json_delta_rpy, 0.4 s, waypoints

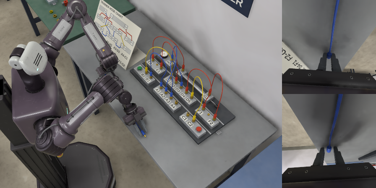R 466 -125 16, 24 -63 -74, 93 37 -1, 26. L 359 322 26, -16 49 -86, -95 -31 1, 12. Base. Camera 302 -838 1333, 14 58 -80, 96 -28 -4

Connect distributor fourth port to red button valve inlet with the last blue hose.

{"right": {"position": {"x": 0.8, "y": -0.3, "z": 0.1}, "rotation": {"roll": 0.1, "pitch": -0.1, "yaw": 0.0}, "grip": 0.00}, "left": {"position": {"x": 0.0, "y": 0.1, "z": 0.0}, "grip": 0.00}, "base": {"forward": 0.0, "left": 0.1, "turn_left": 0.0}}
